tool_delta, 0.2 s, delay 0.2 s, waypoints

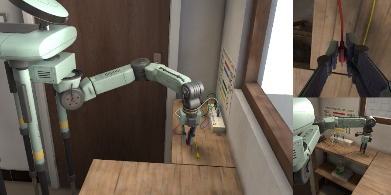R 183 701 1082, 0 99 10, 100 -1 9, 12. Base. Camera 769, 0 42 91, 100 -1 0

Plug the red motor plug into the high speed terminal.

R535536477492534505488 B499500500
